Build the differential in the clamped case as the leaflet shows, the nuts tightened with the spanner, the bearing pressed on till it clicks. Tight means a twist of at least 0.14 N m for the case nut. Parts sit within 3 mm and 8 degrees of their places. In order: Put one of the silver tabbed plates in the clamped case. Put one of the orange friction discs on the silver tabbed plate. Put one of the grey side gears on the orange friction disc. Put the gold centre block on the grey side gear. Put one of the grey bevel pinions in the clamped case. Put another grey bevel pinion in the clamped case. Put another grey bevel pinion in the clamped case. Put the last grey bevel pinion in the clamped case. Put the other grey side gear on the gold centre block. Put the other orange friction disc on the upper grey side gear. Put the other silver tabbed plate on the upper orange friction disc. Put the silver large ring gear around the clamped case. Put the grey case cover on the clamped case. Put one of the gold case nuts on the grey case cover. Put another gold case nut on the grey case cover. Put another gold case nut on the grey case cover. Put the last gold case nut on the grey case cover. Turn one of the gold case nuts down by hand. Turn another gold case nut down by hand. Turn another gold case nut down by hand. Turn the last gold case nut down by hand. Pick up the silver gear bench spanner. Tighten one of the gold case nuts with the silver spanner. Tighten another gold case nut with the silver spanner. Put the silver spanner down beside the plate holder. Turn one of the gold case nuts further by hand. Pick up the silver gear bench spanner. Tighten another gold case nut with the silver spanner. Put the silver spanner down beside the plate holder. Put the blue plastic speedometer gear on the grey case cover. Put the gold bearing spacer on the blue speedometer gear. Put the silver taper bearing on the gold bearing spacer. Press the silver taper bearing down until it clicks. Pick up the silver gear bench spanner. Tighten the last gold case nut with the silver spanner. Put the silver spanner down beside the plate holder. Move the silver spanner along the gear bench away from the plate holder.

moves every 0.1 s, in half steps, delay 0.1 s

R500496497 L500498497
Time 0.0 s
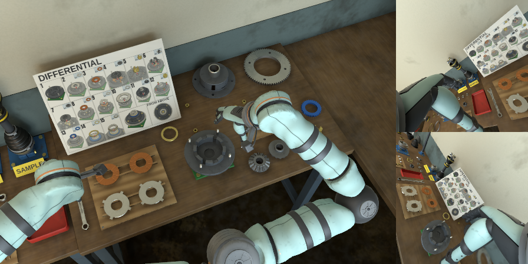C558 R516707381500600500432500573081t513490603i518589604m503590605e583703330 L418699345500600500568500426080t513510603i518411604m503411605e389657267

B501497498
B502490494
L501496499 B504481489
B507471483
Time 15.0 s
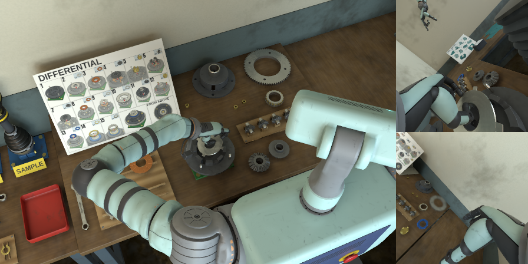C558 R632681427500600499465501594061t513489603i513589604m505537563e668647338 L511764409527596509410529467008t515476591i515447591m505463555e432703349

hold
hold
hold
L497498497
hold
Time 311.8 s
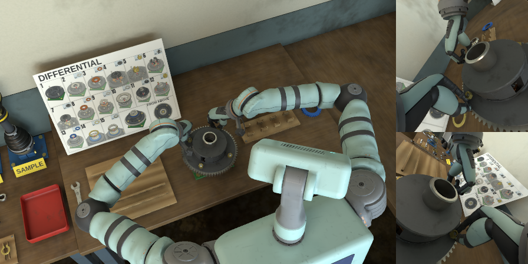C558 R512769423500600500409500542000t510532604i513550606m505537563e608723416 L486769415500600500458500409001t509472605i514454605m506464563e426740341

R535496482t505498501 L520496528t504496499
R520498501t501499500i501491498 L499496514t506495499i499497501
R500498518t499500500i502486498 L482496492t508494499i500498501
R468496524i502489498 L474496462i500500501
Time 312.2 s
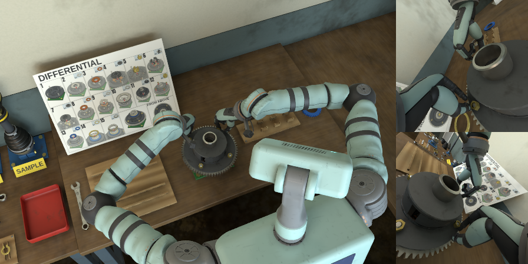C558 R516768424500600500409500542000t513530605i513549606m505537563e611723415 L486768418500600500458500409000t513469604i513450606m506464563e427740343

R445496520i500497499 L478498442t501500500i500501499
R465498499i500501500 L495498464t498501500e490506480
R498498480i500503501 L516498499i500501499
R524498476 L526498520
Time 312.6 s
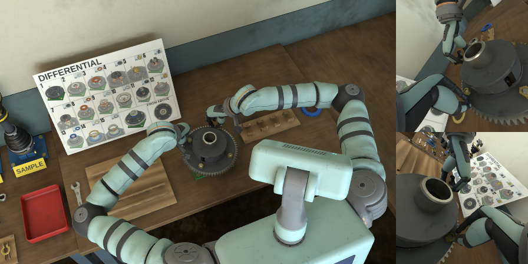C558 R509768425500600500409500542000t509531604i514547605m505537563e605723416 L484768411500600501458501409000t513469604i514455604m506464563e424740338

R537498478 L528498528
R539496478t505496502 L525496531i500497501
R535496482t505498501 L517496528
R520498501t501499500 L499498514t503492498i501504499m500500499
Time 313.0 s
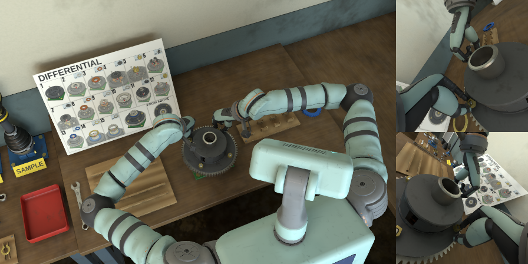C558 R516768422500600501409499542006t513530605i512559608m505537563e612722415 L487768418501600500458500409002t510473605i514452605m506464563e429741344

R499498517i502488498 L481496493t503496500i499500500m499500500
R466498522t499500500i501490497 L471496462
R444496518i500497499 L476496443t500501501i499498501
R465498499i500501500 L498498464t500501500
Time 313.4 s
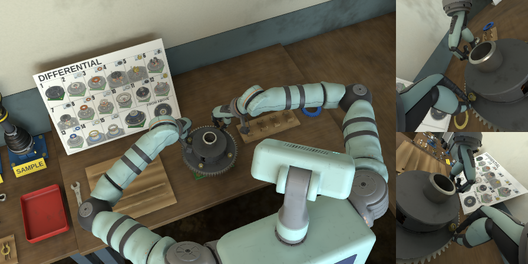C558 R510768426500600500409500542000t513530605i514546605m505537563e605723416 L483768412500600500458501409000t513469605i513452605m505464563e424740337

R500498482 L517498498
R525498477 L526498520
R534496478t504500500 L527496530
R537496478t506498500e529490496 L525496531i500497500
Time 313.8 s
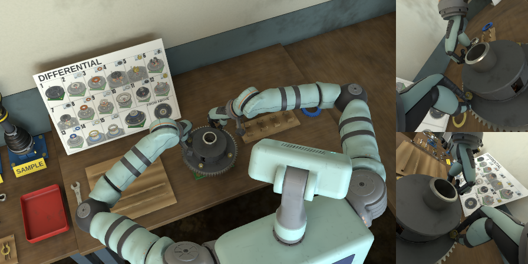C558 R512768423500600500409500542000t510531604i513550606m505537563e608723416 L486768415500600500458500409000t512470605i513453605m505464563e426740341

R535496482 L517496528
R520498501t501499500i501491498 L498498513t503495499i500499500
R500498518t499500500i502486497 L481498493t504495499
R469496522i502488497 L474496462
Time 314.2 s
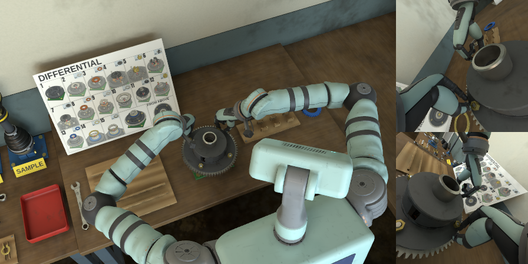C558 R516768424500600500409500542000t514530604i513549605m505537563e611721415 L486769418500600500458500409000t513469604i514452605m505464563e427740343

R445496520i500497499 L478496442t501499500
R465498499i500501500 L495498464t499501500
R498498480i500503501 L516498499
R525498477 L527498521
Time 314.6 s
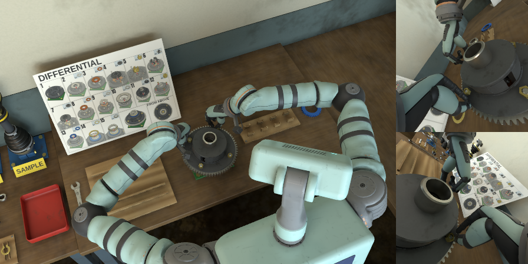C558 R509768425500600500409500542000t510532604i514547605m505537563e605722416 L484769411501600500458501409000t513469604i514453605m505464563e424740338

R537498478 L525496528
R539498478t505495502 L524496530
R535496482t505496502i500498500 L517496528t500499500
R520498501t501498501i501491498 L499498514
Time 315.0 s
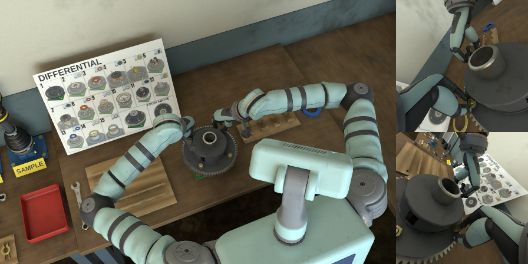C558 R516768422500600500409499542005t513530605i512559607m505537563e612721415 L487768418500600500458500409002t510473605i514452605m505464563e428740344

R499498517t499500500i502486497 L481496493t504495499
R466496522i502489497 L471496462t503496500
R444496518i500498500 L476498443t501499500e471506456
R465498499i500502501 L496498463
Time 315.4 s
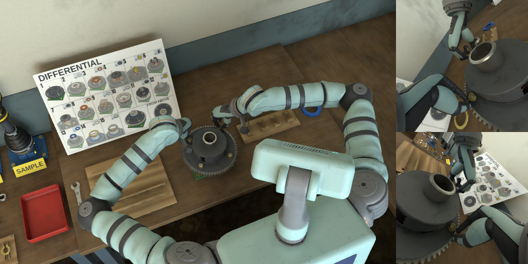C558 R510768426500600500409500542000t513530605i514545605m505537563e605722416 L483768412500600500458501409000t514468604i514452605m505464563e424740337

R500498482 L517498498t499501500
R525496477i500502500 L527496521
R537498478t504499501 L527496530
R538498479t506497501 L524496530
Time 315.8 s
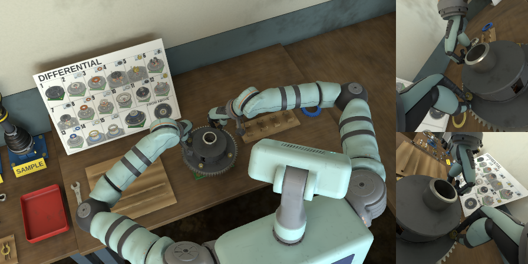C558 R512768423500600500409500542000t510531604i513550606m505537563e608722416 L486769415501600500458500409000t512471605i513452605m505464563e426741341

R533496483 L516496526
R520498501t501500500i501491498 L498498515t503495499
R499498517t499500500i502487498 L479498495t504495499
R468496524i502490498 L472496460
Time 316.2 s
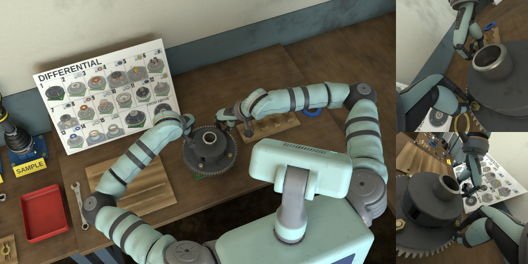C558 R516768424500600500409500542000t514530605i513549605m505537563e611722416 L486769418500600500458500409000t513470604i514452605m505464563e427741343

R444496518i500498500 L478496442
R463498498i500501500 L498498464t499500500
R500498482i500503500 L517498498t499501500
R525498477i500502500 L524498521
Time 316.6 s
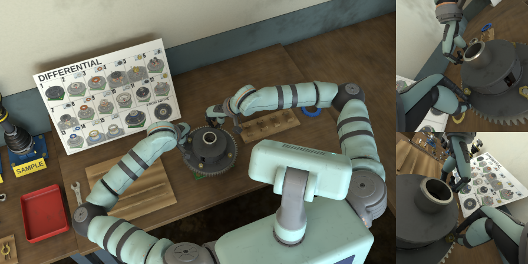C558 R509768425500600500409500542000t509532604i514547605m505537563e605722416 L484769411500600500458501409000t513469604i514455604m505464563e424740338

R537498478 L528496528
R539498478t505496501 L528496531i499495501
R535496482t506497501i500498500 L517496528i499497501
R520498501t501499500i501491498 L496498514t503494499i500499500
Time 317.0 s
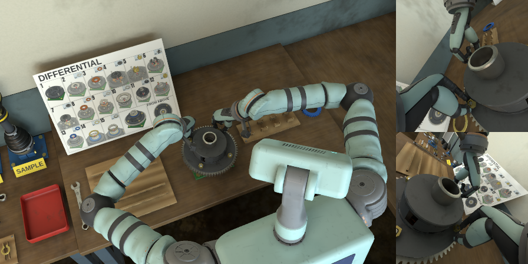C558 R516768422500600500409499542005t513530604i512559607m505537563e611722416 L488768418500600500458500409003t510474605i513452605m505464563e428740344

R499498517i502487497 L479496495
R468496524i502490498 L472496463t502497500
R445496520i500498500 L478498442t501500500
R463498498i500502500 L496498463
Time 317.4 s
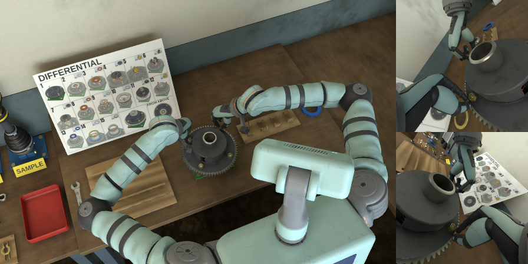C558 R510768426500600500409500542000t513530604i514545605m505537563e605722416 L483768412500600500458501409000t513469604i514452605m505464563e424740337

R500498479i499503500 L517498498t500501500
R525498477 L527496521
R537498478t504498501i500501501 L528496528
R539496478t505496502 L528496531i499496502
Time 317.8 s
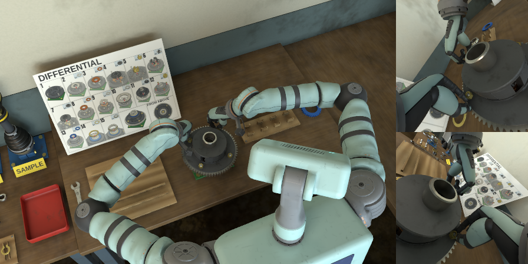C558 R512769423500600500409500542000t510532603i513550605m505537563e608722416 L486769415500600500458500409001t509473605i514454605m505464563e426740341

R535496482i500499500 L520496528t504496500i499497502
R521498500i501492498 L499496514t506494499i499497501
R499498517i502488498 L481498493t505495499
R468496524t500501500i502490498 L471498462t502499500e478506463
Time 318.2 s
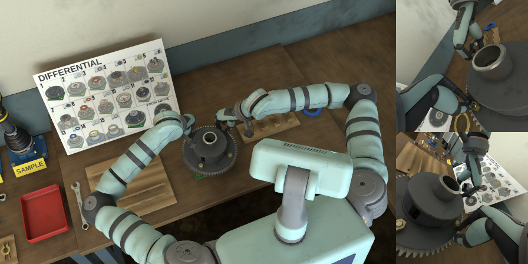C558 R516768424500600500409500542001t513530605i513549606m505537563e611722416 L486768418500600500458500409000t513469604i513451606m505464563e427740343

R444496521i500498500 L474498440t500501500i500500499e471504453
R457498512i500501500 L485496457
L497498484t499501500i500501500
R501498499
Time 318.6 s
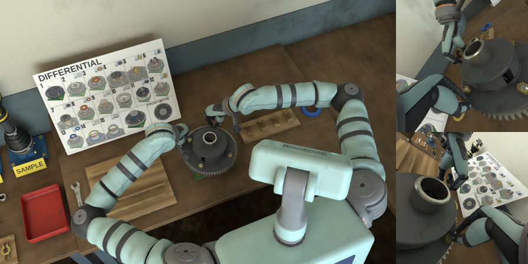C558 R508768427500600500409500542000t513531605i514547605m505537563e603723417 L482769410501600500458501409000t513469604i513452605m505464563e423740336

hold
hold
R500496497
hold
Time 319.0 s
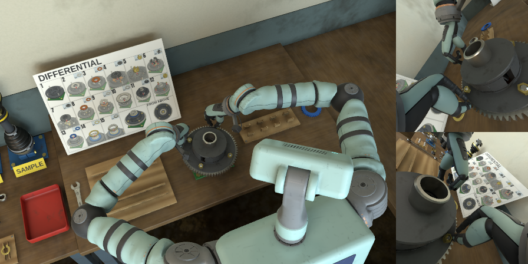C558 R508769427500600500409500542000t513531605i514548605m505537563e603723417 L482769410501600500458500409000t513469604i513452606m505464563e423740336

R501496499
R501496499
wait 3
R508496485 L512496505i500499499
R517496474 L525496513
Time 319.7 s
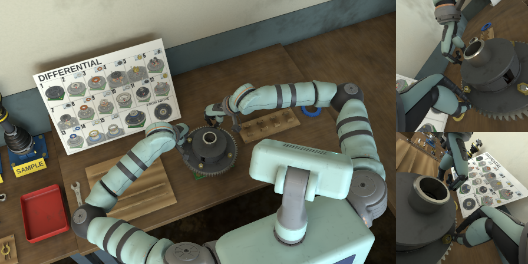C558 R508768427500600500409500542000t513531605i514548605m505537563e604722417 L482769410500600500458500409000t513469604i513453605m505464563e423740337

R527498476t500499500 L526498523i500499500
R534498478 L527498527
R541498477t504490503 L527496530i499492503
R538498482t505488503 L520496528
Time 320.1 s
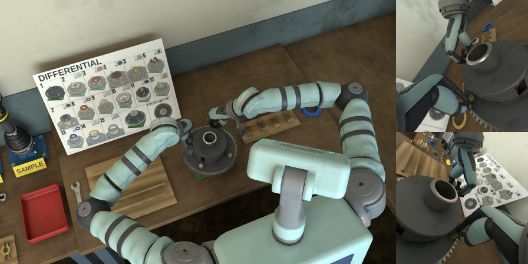C558 R513768423500600500409500542000t509536603i513551606m505537563e610722416 L487768416501600500458500409001t511472605i514453605m505464563e427741343

R520500501t503495501 L498498513t503495499i500499500
R499500517t501500500i502487497 L476498492
R465496524t500502500i501491498 L468496461i500501500
R442496519i500498500 L476496443
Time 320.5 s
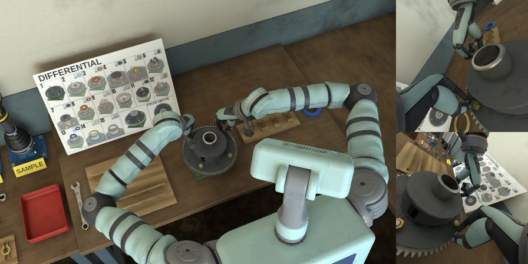C558 R515768425500600500409500542000t513529605i514547605m505537563e609722416 L485768417500600500458500409000t513469604i514452605m505464563e426740340

R465498499i500502501 L498498464t500500501
R500498482 L517498498t500501500
R525498477 L526498520
R537498478t504497501 L528496528i499496501
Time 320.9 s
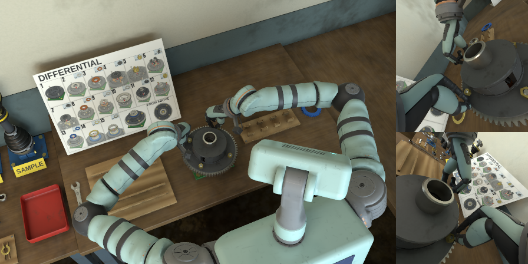C558 R509768424500600500409500542000t508535603i514548606m505537563e606722416 L484769412500600500458500409000t512470605i514457604m505464563e425740339

R541496477t505492503 L528494531t502498500i499494502
R536496481t506492503 L521496527i499495502
R518498500t502497501i501493498 L501496513t506494500
R499498517t500500499i502489498 L481496493t508493499
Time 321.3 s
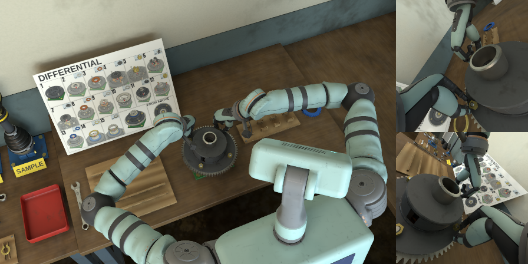C558 R516768422500600500409500542005t513530605i512557607m505537563e612722415 L487768419500600500457500409003t508473605i513452606m505464563e428740344

R468496524t499501499i501491497 L471498462t504497499i500499500
R442496519i500498500 L476498443t500500499i500501500
R462498499i500501500 L496498466i500501499
R501498480 L519498497t499501501
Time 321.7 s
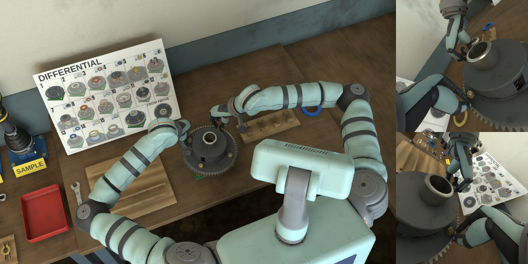C558 R508768426500600500409500542000t513530604i514546605m505537563e604722417 L483768411500600501458501409000t514469604i513448607m505464563e423740337

R527496476 L530496519t499501501i500503499
R538496477t503496502 L534496526i500502499
R542496475t504492503 L532494527m501500500
R538498482t505490503 L521496527i500498500e525512528
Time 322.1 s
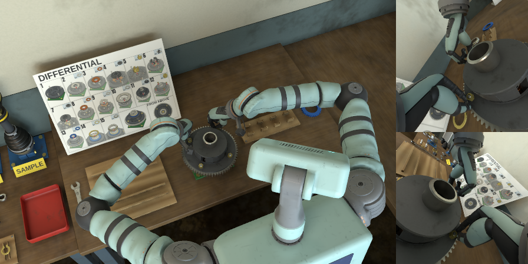C558 R513768423500600500409500542000t510534603i513551606m505537563e610722416 L486769416500600500458500409001t509472605i514454605m505464563e427740343

R520500501t502497501 L499496514t506496499i500498501
R498500518t501500500i501490498 L479496495t508494499
R465498526t500501500 L472498463
R444496521i500499500 L476498443t501499500
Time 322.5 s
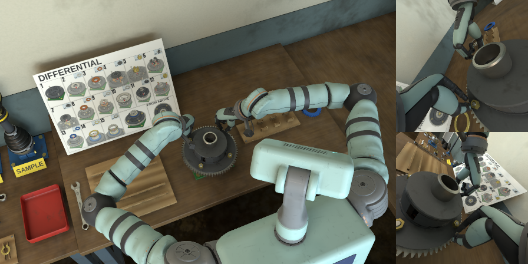C558 R515768425500600500409500542000t513529605i513547605m505537563e609722416 L485768417500600500458500409000t514469604i514452606m506464563e426741340

R465496499t499501500 L496498466t499501500
R500496479i500501501 L520498498t498501500
R525498474i500501500 L529496520
R538498477t504497501 L532496527
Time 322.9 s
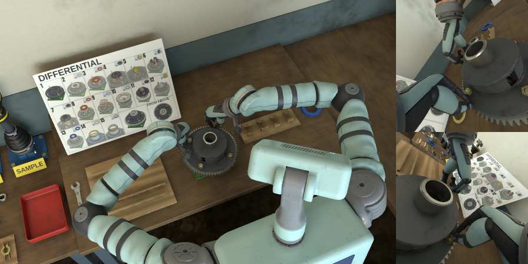C558 R509768424500600500409500542000t508535603i513548606m505537563e606722416 L483769412500600500458500409000t513469604i514456604m506464563e425740339

R542496478t505492503 L530494530i499494501
R536496481t505491503 L521496527
R518498500t502497501i501493499 L498496513t506496500
R496498517i502488498 L478496493t505498500i500500501
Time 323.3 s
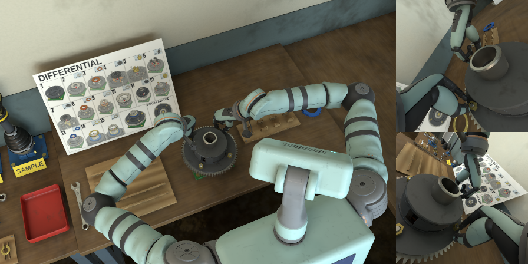C558 R516768422500600500409500542004t513530605i512555607m505537563e612722415 L488769419500600500457500409000t511470604i513451605m506464563e428741344

R465498524t500501499 L469498463t502499500i500501500
R444498518i500499499 L476498443
R465498499i500501500 L498498464t499500500
R500496482i500502500 L519496497
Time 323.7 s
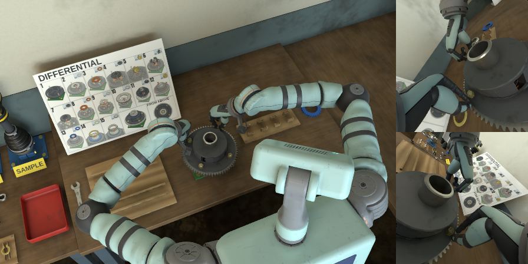C558 R509768426500600500409500542000t513531604i514546605m505537563e604723416 L483768411501600501458501409000t514469605i513452605m506464563e424740337

R520496480 L523496514
R522496486t503497502e514492498 L519496515
R523496498t504493503 L506496513i499494502
R518498511t505490504 L490496509i499495502
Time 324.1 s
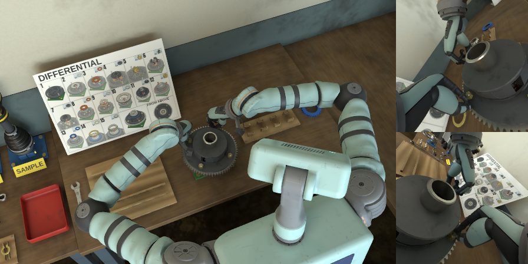C558 R511768424500600500409500542000t510537602i514548605m505537563e607721416 L485769414500600500458500409000t511470605i514453605m506464563e425740340

R493500519t504492502 L481496488
R468498521t501498500 L478498466i500499500
R472498511t499501499 L485498471i500501499
R490498501t499502499 Li500502499
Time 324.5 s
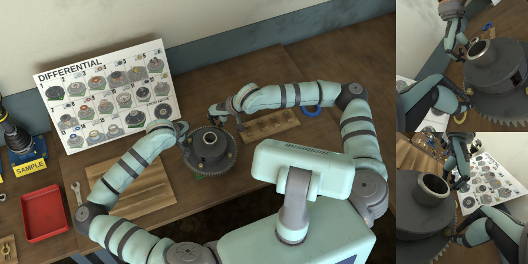C558 R508768428500600500409500542002t514528605i514548605m505537563e604722417 L481769410500600500458500409000t513469605i513451606m506464563e422740335

Li500501500
R504496499
hold
hold
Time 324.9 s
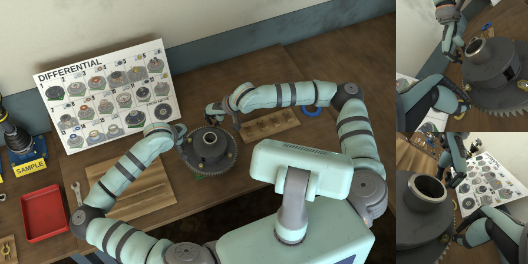C558 R508768428500600500409500542000t513530604i514548605m505537563e603722417 L481768410500600500458500409000t513469605i513452606m506464563e422739335

hold
R507496481 L517496507
R516496467 L533496513e522512531
R523498472 L530498519
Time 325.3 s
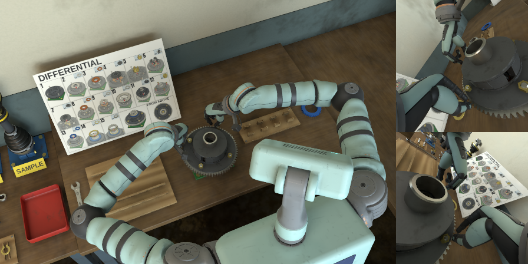C558 R509768426500600500409500542000t513531604i514548605m505537563e605721416 L483768411501600500458500409000t513469605i513452606m506464563e424740338

R525498480 L521498521
R526498496t504495502 L508496517i499495501
R519500512t505492503 L491496508i499495501
R487500522 L477496483
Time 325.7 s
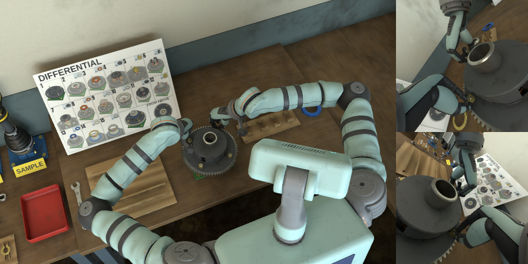C558 R513768424500600500409500542000t512532604i514549605m505537563e609721416 L485768415500600500458500409000t512470605i513452605m506464563e426741340

R461498522t500499500 L475498460i500499500
R465496512t499501500 L482498468i500501500
hold
L502496496
